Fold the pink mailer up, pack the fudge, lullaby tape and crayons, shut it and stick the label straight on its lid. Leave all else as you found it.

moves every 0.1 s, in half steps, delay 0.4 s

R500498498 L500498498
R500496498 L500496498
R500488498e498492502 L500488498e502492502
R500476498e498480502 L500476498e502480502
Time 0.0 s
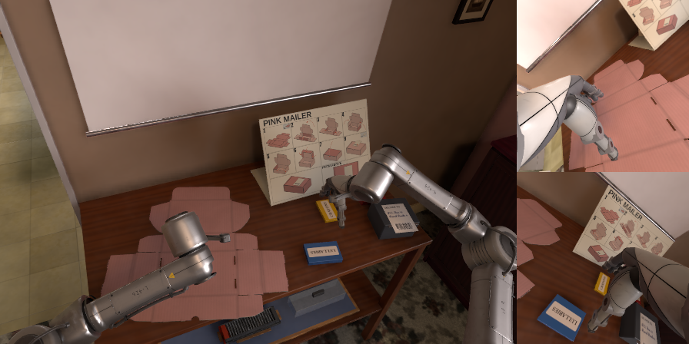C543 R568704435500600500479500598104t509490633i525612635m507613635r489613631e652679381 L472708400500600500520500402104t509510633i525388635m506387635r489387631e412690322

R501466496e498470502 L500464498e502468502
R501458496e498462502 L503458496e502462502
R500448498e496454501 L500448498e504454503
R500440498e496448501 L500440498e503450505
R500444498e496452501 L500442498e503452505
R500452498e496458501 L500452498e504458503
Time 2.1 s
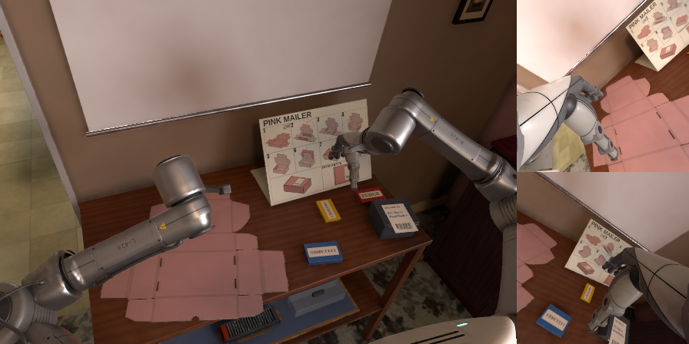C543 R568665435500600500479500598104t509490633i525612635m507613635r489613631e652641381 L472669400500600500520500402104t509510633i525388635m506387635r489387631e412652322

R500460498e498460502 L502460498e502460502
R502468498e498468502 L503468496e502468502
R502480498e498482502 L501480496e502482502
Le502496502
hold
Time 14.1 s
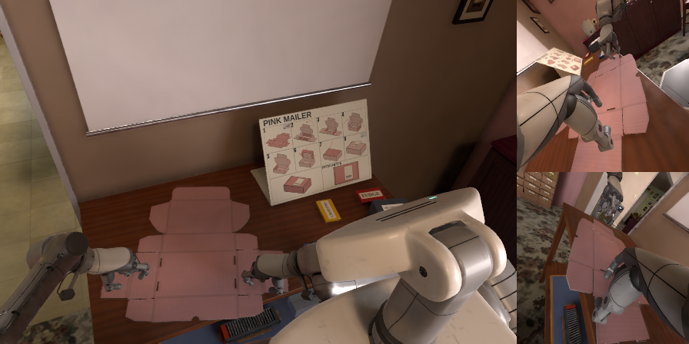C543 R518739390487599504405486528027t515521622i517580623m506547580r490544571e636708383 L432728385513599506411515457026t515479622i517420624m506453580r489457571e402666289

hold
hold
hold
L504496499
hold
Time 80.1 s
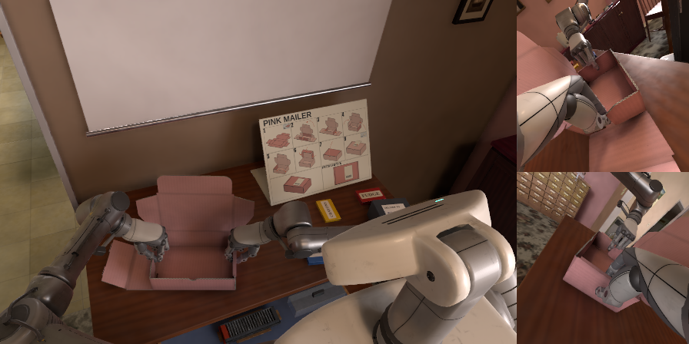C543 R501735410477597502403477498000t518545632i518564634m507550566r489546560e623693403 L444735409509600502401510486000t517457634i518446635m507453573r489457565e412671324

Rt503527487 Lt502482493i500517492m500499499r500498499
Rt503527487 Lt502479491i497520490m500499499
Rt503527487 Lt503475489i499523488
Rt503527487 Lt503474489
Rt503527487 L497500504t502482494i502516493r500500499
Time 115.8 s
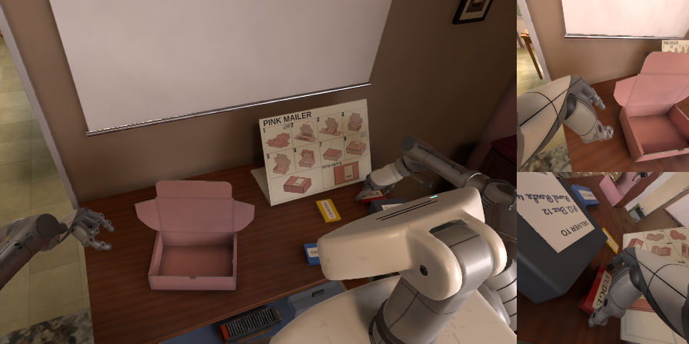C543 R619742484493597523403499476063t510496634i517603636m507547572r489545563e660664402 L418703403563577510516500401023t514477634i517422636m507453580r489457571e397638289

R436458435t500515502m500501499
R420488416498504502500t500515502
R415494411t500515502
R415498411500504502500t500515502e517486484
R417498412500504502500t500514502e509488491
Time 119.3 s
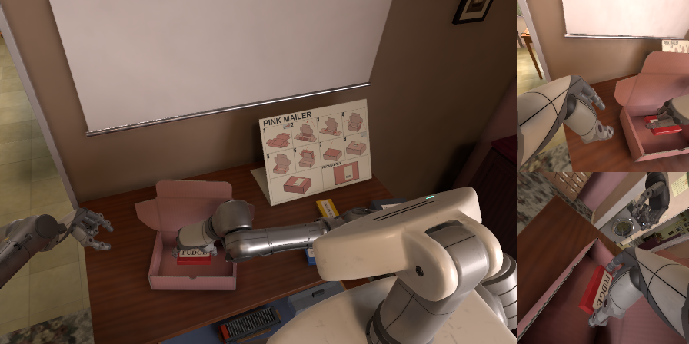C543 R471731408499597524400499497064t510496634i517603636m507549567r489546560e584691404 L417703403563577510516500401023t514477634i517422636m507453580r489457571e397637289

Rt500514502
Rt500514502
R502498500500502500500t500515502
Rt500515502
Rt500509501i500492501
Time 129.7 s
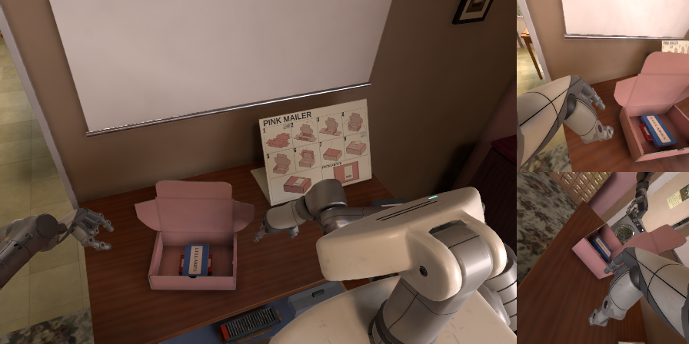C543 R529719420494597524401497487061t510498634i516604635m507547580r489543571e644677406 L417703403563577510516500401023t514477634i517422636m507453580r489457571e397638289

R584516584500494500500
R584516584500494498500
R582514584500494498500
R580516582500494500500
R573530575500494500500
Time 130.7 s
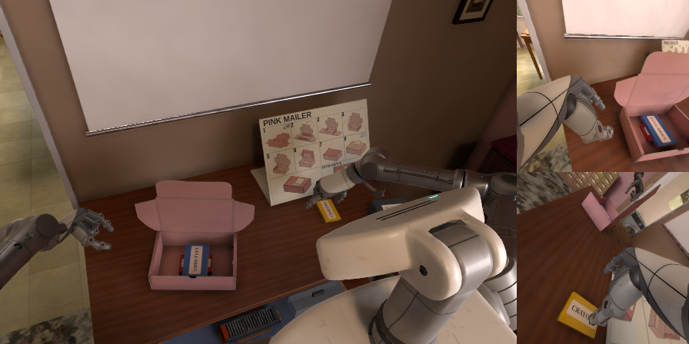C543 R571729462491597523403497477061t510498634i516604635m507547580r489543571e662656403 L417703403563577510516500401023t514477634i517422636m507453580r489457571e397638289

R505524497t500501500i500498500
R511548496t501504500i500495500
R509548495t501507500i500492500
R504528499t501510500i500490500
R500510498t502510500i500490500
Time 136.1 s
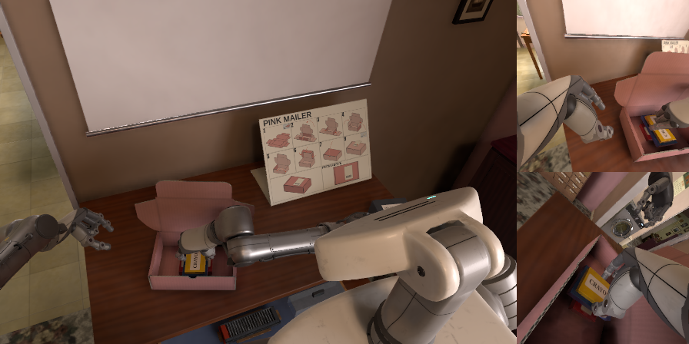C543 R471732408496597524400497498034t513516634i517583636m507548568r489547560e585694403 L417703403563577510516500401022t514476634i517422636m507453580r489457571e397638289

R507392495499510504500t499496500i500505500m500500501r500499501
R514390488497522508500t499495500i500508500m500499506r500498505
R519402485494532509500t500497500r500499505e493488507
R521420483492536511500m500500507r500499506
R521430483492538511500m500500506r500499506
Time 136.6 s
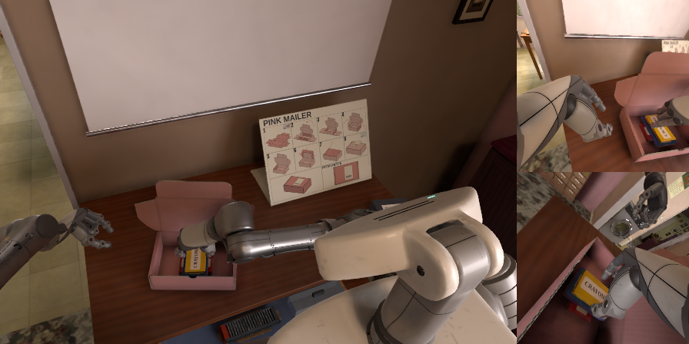C543 R471726409497597524400497498037t512513634i517585636m507548568r489547560e585691405 L417703403563577510516500401017t515473634i516426635m507453580r489457571e397638289

R519436485492538513500i499500500m500500505
R516436488492538513500r500499503
R513436492492538511500r500499502
R509434493492538511500m500500501e464482500
R505432497494540511500e467456519
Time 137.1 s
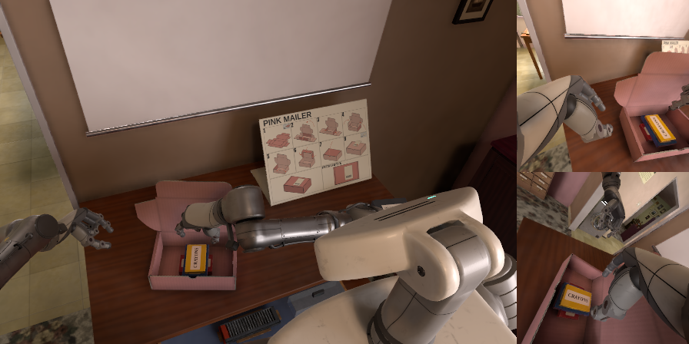C543 R475703405494598520404489524044t512509634i517592636m507547577r489545568e583689406 L417703403563577510516500401018t515474634i516425635m507453580r489457571e397638289

R502430500494540511500e470434534
R500432502492538511500e470426536
R499434504492538513500e469434527
R501438508494538513500e469438519
R499446516494538513500e473446514
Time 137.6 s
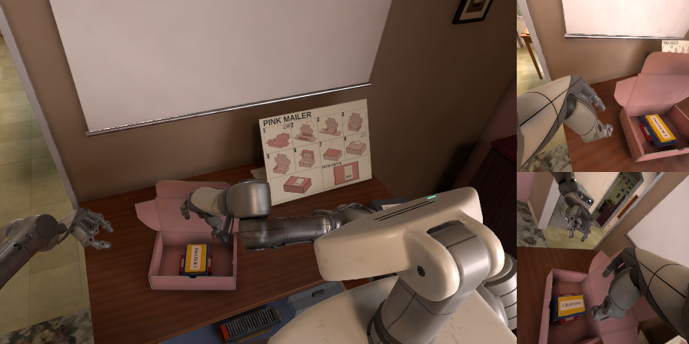C543 R477686403489598516419482556044t512509634i516592636m507547580r489543571e576686406 L417703403563577510516500401018t515474634i516425635m507453580r489457571e397638289

R500458526492536511500e481448515
R498472538492536511500e490460513 L506496515
R498486550494538513500e493480505 L513490547
R496496560494538513500e492498497 L517486572
R498504564494538513500e492500497 L519488580500500500500
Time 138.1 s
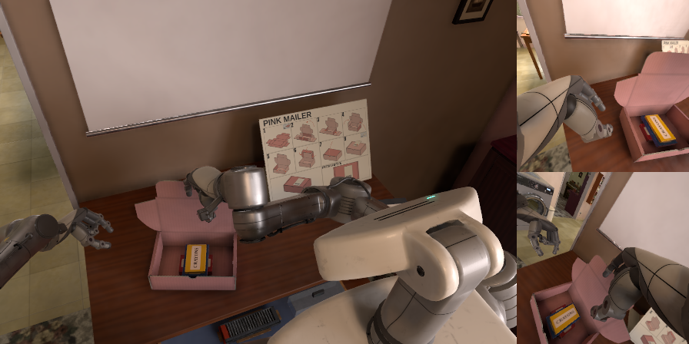C543 R476671405483597515445478581044t512509634i516592636m507547580r489543571e569670412 L417703403563577510516500401018t515474634i516425635m507453580r489457571e397637289

R498504564494538513500e497482506 L518486578
R496502564494538513500e497478508 L518486576
R498500550494528509500 L517486559502500500500
R500500524497514506500 L511492530
hold
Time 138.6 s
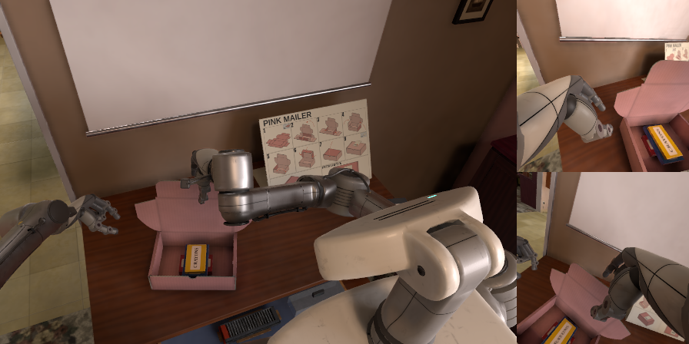C543 R475667419477596515477480595044t512509634i516592636m507547580r489543571e567665413 L420701415563577510516500401018t515474634i516425635m507453580r489457571e397641300

hold
hold
L502498500
R504500501
R506500501
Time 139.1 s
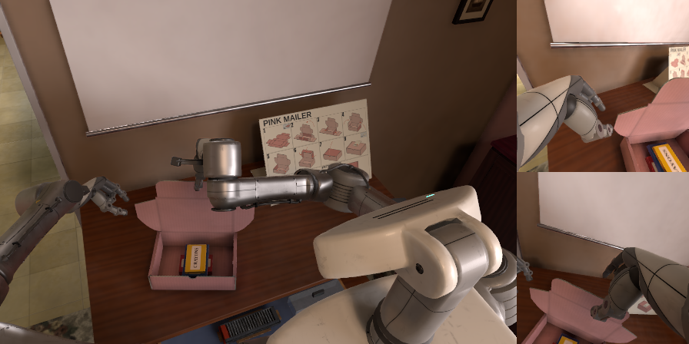C543 R474668429473595516498483599044t512509634i516592636m507547580r489543571e566663414 L422699427563577510516500401018t515474634i516425635m507453580r489457571e399643310

hold
hold
R504498499
hold
R502502500i500499500
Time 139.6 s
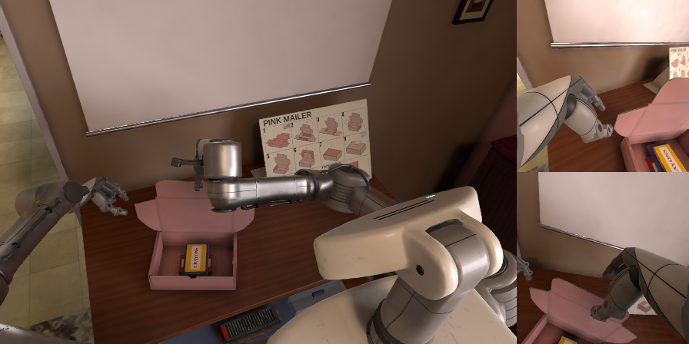C543 R474668429473595516497483598044t512509634i516592636m507547580r489543571e566663414 L422699428563577510516500401018t515474634i516425635m507453580r489457571e400644310

R498518498500502500500t500504500i500496500
R492538497
R488550496i500496500e497518491
R488546496t500503500i500495500e500506498
R494528497i500495500e500500500
R500510498500500500500t500503500i500495500e500500500
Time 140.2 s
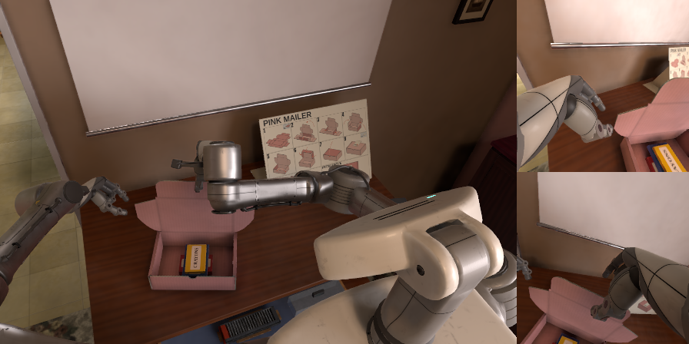C543 R474671429474595516498483599041t512511634i516590636m507547580r489543571e567664414 L422699427563577510516500401018t515474634i516425635m507453580r489457571e399643310

Ri500494500e498498500
Rt500502500i500494500
Rt500502500i500494500
Rt500503500i500494500
Rt500504500i500494500
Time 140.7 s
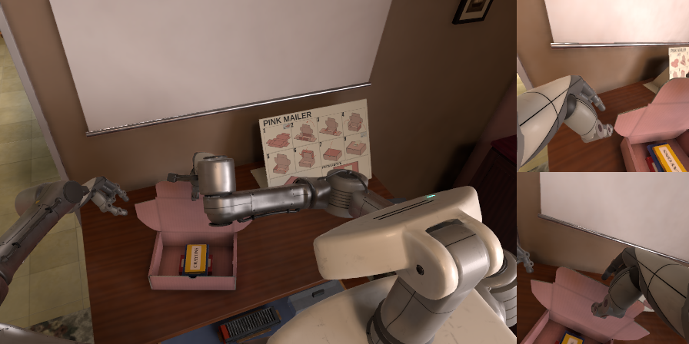C543 R471679429474595516498483598033t513515634i516583636m507547580r489543571e567666413 L422699427563577510516500401018t515474634i516425635m507453580r489457571e399643310

Rt501504500i500494500
Rt500504500i500494500
Rt501504500i501494500
Rt501504500i501494500
Rt501504500i501494500
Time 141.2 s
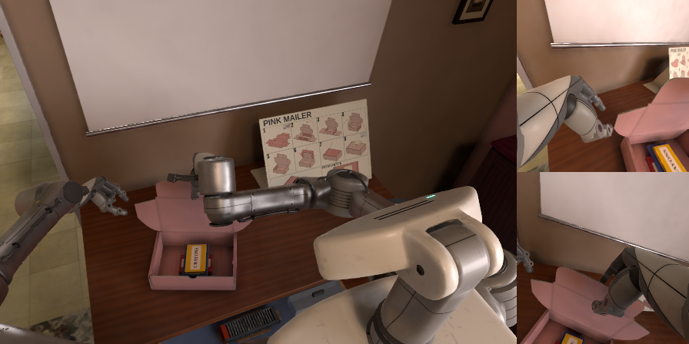C543 R471679429474595516498483599025t513519634i516573636m507547580r489543571e567666413 L422699427563577510516500401018t515474634i516425635m507453580r489457571e399643310

Rt500504501i500494500
Rt501504501i501494500
Rt501505500i501494500
Rt501507500i500494500
Rt501507499i500496499
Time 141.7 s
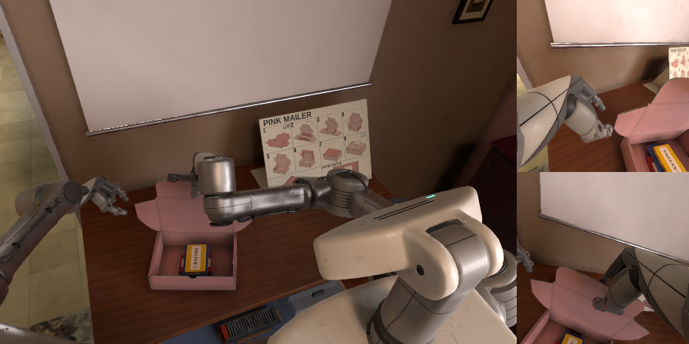C543 R471679429474595516498483599014t514525634i517564636m507547580r489543571e567666413 L422699427563577510516500401018t515474634i516425635m507453580r489457571e399643310

Rt501506500i500497499
Rt501505500
R503498496504500501500t500501500i500498500
R503502482516500501500t501510496i502488495m500500498r500500499e497490504
R503506468528500501500t502520492i505477489m500500496r500500497e494490501
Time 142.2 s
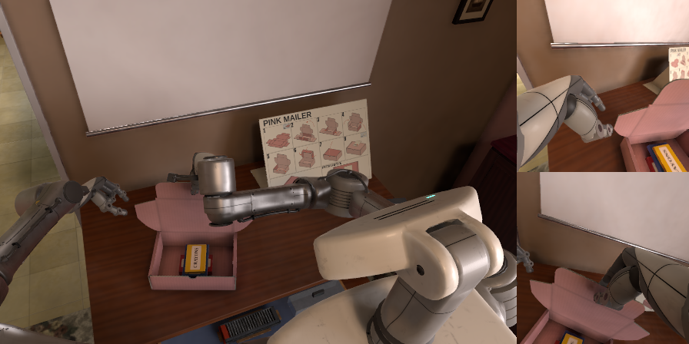C543 R471679429474595516498483599000t516534634i518553635m507547580r489543571e567666413 L422699427563577510516500401018t515474634i516425635m507453580r489457571e399643310

R504508460536500500500t503527489i506472485e488496496
R505510458538500500500t503526490m500500497r500500497e485502492
R504514460538500500500t502525490m500500497r500500497e483504491
R504518464538500502500t502526489m500500497r500500497e482504489
R503520468538500500500t502525490m500500497r500500497e482514485
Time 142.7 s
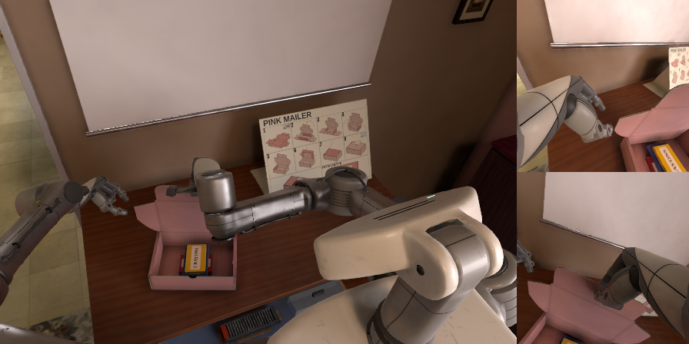C543 R471679425474592529498470595000t516537633i519551634m507547577r489543569e566665414 L422699427563577510516500401018t515474634i516425635m507453580r489457571e399644310

R502524474538500500500t502525490m500500497r500501497e487554469
R502528474538500500500t502525490m500500497r500501497e490572462
R504530476538500500500t503525490m500500497r500501497e494568463
R503532480539500498500t503525490m500501497r500501498e497552467 L502498500
R503536484539500498500t503525490e499544471
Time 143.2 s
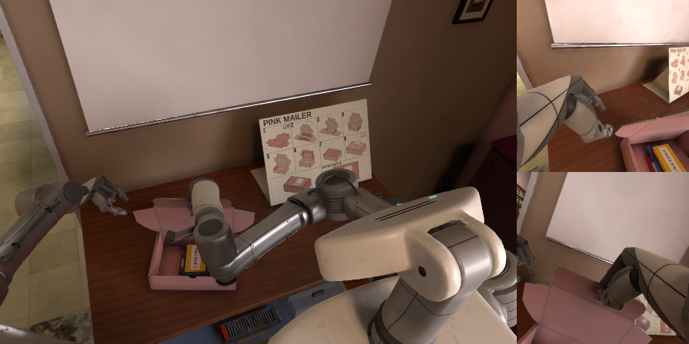C543 R472681417473577558499439580000t517538633i519551634m507547573r489544565e562665411 L422699427563577511516500401018t515474634i516425635m507453580r489457571e400643311

R502538490538500500500t503525490r500502499e502540476
R502542498538500500500t503525490e506542477
R502548512536500500500t503525490e512540478
R502550523535500500500t503526489e515536480
R503538519523500498500t503527489i505474486e510526487
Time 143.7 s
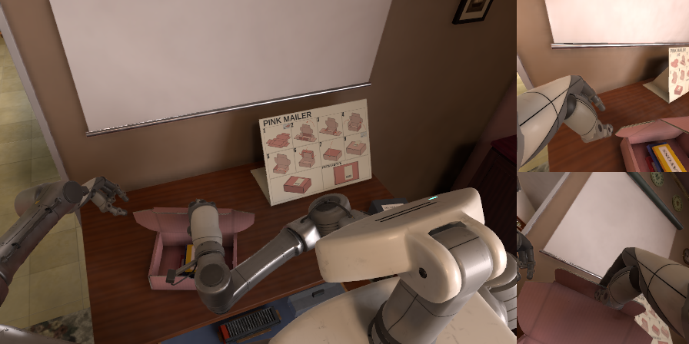C543 R472685411472553580499416555000t517538633i519551634m507548568r489545561e560679403 L422699427563577511516500401018t515474634i516425635m507453580r489457571e400644311

R502522511509500497500t503526489
Rt503526489i506472485
Rt503526489
Rt503526489
Rt503526489
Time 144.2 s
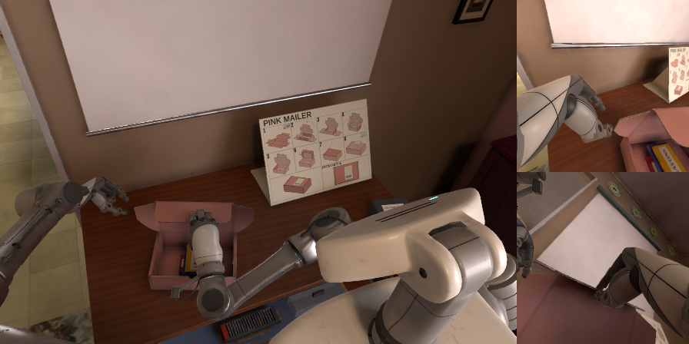C543 R472692414472528592500404529000t516537634i519552635m507548568r489547560e562687398 L422699427563577511516501401018t515474634i516425635m507453580r489457571e400644311

Rt503526489
Rt503526489
Rt503526489
Rt503526489
Rt503526489
Rt503526489
Rt502514496i503485494
R503508505t500501500i500501500e504512490
R502504502t500499500e506518487
R502500500e506518487 L504498501
R512492478494502499500t500498500i501497500e509530481
R530484440492500501500i500498500e518554462 L504496499500500500500
R550482429485498506500t499495500i499501500m500500501e537574449
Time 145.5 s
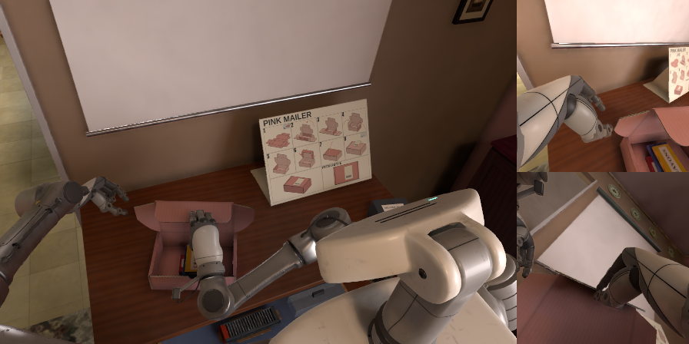C543 R472693414472528592500404529000t516537634i518554635m507548568r489547560e563688398 L422699427563577510516500401018t515474634i516425635m507453580r489457571e400644311

R566484454474498510500t499493500i498510500m500499506r500498505e557576450
R573490486468498513500t499490500i498518499r500497507e571574451
R575494502465496515500t498490500i498519496r500497507e576572445
R576496506463496514500i500511498m500500502r500499505e571560449
R576496506464498512500i500502500m500500502r500500504
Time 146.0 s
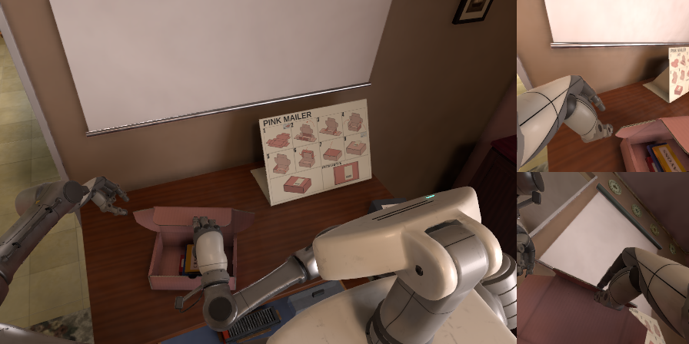C543 R476691405471534590500407536003t516534634i518558636m507548568r489547560e568699391 L422699427564577510516500401018t515474634i516425635m507453580r489457571e400644311

R574496506466498513500t500500501i500498502m499500506
R572496506465496515500t500502500 L502498498
R571496510463496514500m500500502e553518484
R568498515464498512500t500503500i500498500m500500501e551514488
R557504523466498513500e543518474
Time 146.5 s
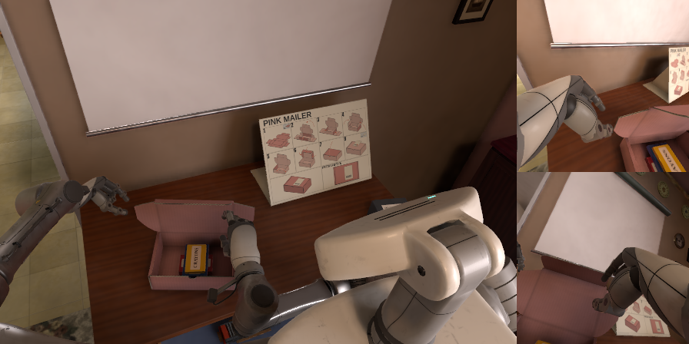C543 R494690403463557574508423563024t514522634i516577634m507547575r489544570e585715380 L423699427563577510516500401018t515474634i516425635m507453580r489457571e400644311

R545510538466496513500t500502500e535524459
R534514552466496513500e527518468
R527518561464496512500t500501500e526506490
R524520565464498512500e523498506
R524520567466498513500e522494512
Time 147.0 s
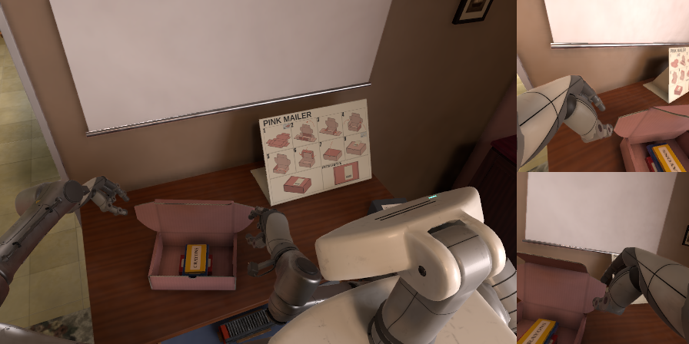C543 R510691405453572551513448585020t514525634i516575636m507547579r489544571e599720374 L423699427563577510516500401018t515474634i516425635m507453580r489457571e400644311

R521520568465496515500e520494513
R521522568463496514500e518492515
R518516554472498510500
R512506526487500504500
R503500507
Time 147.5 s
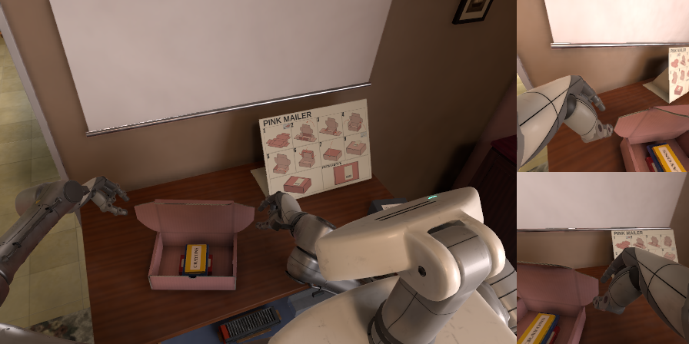C543 R516696419442578525514480597019t515526634i516575636m507547580r489544571e606722371 L422699428563577510516500401018t515474634i516425635m507453580r489457571e400644311

hold
hold
hold
R482504497t500502500i500498500 L525502498t500499500
R461510494500500502500t501505500i500494500 L543506495t501496500i500504500
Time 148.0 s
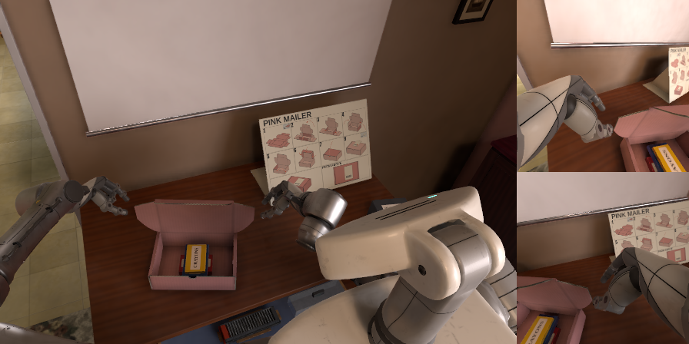C543 R519699429436577508512500599019t515526634i516575636m507547580r489544571e609720373 L423699428563577510516500401018t515474634i516425635m507453580r489457571e400644311

R449512490t501505500 L554510493
R453512490t501505500i500494500 L550510494t501496500i500504500
R473506494500500500500t501504500i501494500 L535504496t500497500i500504500
Rt501504500i501494500 Lt500497500i500504500
R502498500t501504500i501494500 Lt500497500i500504500
